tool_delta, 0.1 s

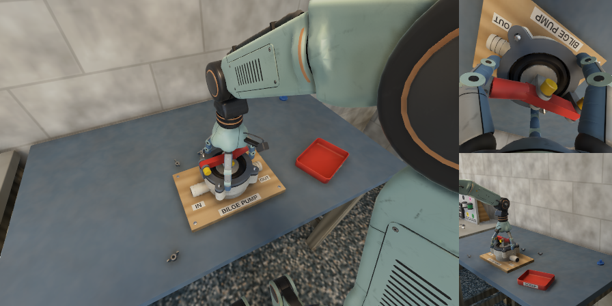R 1 441 373, 0 100 0, -90 0 -44, 133, tips 0 -69 149, 67 38 147, -68 37 147. Base. Camera 546, 0 73 68, 100 0 0

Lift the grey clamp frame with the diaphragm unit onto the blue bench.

R500499494500500500485t500512501i477487504m524488505 B500500500
